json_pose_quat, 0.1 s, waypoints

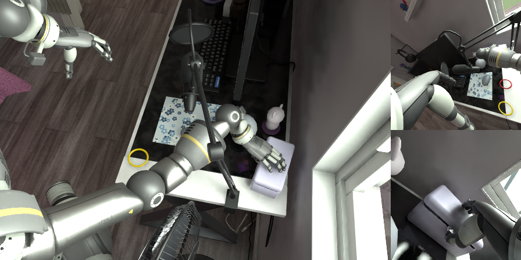R 793 -225 65, 2 -23 -97, 49 -85 21, 76, tips 16 23 104, 16 108 91, 0 113 92, -11 106 91, -23 81 88. L 456 88 414, 0 0 -100, -100 0 0, 81, tips 13 10 103, 18 -89 104, 3 -90 105, -11 -90 102, -24 -88 86. Camera 382 -459 957, 29 42 -86, 83 -56 0
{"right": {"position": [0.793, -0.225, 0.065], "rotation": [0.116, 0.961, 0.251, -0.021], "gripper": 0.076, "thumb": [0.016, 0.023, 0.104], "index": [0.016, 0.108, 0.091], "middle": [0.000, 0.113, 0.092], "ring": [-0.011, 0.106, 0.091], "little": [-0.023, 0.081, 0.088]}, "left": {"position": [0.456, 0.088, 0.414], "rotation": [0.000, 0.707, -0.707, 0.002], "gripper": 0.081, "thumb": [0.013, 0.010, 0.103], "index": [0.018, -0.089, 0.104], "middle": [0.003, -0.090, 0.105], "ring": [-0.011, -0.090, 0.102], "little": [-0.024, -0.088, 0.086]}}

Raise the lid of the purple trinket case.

{"right": {"position": [0.785, -0.222, 0.039], "rotation": [0.051, 0.966, 0.250, -0.040], "gripper": 0.060, "thumb": [0.016, 0.049, 0.093], "index": [0.017, 0.053, 0.102], "middle": [0.004, 0.061, 0.103], "ring": [-0.010, 0.103, 0.093], "little": [-0.023, 0.070, 0.091]}, "left": {"position": [0.459, 0.088, 0.412], "rotation": [0.000, 0.707, -0.707, 0.000]}}
